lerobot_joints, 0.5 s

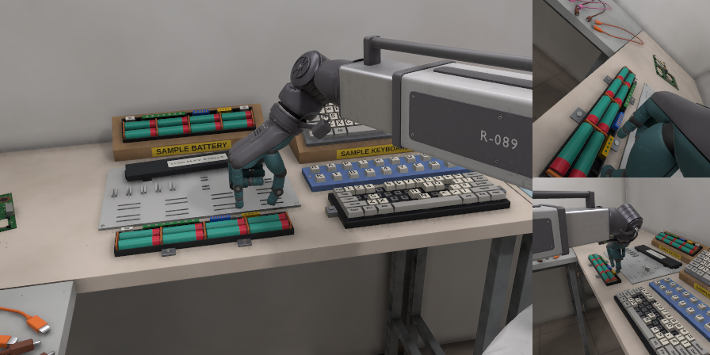R joints -3 85 99 36 -73 -76, 650 145 31, 2 1 -100, 31 95 1, 21, tips 15 18 122, 15 73 123, 6 37 86, -9 31 78, -18 32 70. Torso joints 592. Base. Camera -117 513 494, 80 -41 -44, -47 -88 -4
{"j1.pos": -3.2, "j2.pos": 85.0, "j3.pos": 99.5, "j4.pos": 36.4, "j5.pos": -72.5, "j6.pos": -76.1, "grip.pos": 23, "thumb_x.pos": 15.0, "thumb_y.pos": 18.3, "thumb_z.pos": 121.7, "index_x.pos": 15.0, "index_y.pos": 72.9, "index_z.pos": 123.2, "middle_x.pos": 6.2, "middle_y.pos": 36.5, "middle_z.pos": 86.3, "ring_x.pos": -8.9, "ring_y.pos": 31.2, "ring_z.pos": 78.2, "little_x.pos": -18.3, "little_y.pos": 32.2, "little_z.pos": 70.0, "t1.pos": 592.2, "forward.pos": 0.0, "left.pos": 0.0, "turn_left.pos": 0.0}

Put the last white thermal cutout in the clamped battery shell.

{"j1.pos": 0.9, "j2.pos": 86.1, "j3.pos": 168.7, "j4.pos": 36.8, "j5.pos": -74.9, "j6.pos": -86.2, "grip.pos": 14, "thumb_x.pos": 15.2, "thumb_y.pos": 23.2, "thumb_z.pos": 121.8, "index_x.pos": 15.5, "index_y.pos": 69.7, "index_z.pos": 123.2, "middle_x.pos": 6.1, "middle_y.pos": 36.6, "middle_z.pos": 86.5, "ring_x.pos": -8.7, "ring_y.pos": 30.9, "ring_z.pos": 76.9, "little_x.pos": -17.8, "little_y.pos": 32.6, "little_z.pos": 70.4, "t1.pos": 592.1, "forward.pos": -0.1, "left.pos": 0.0, "turn_left.pos": 0.0}
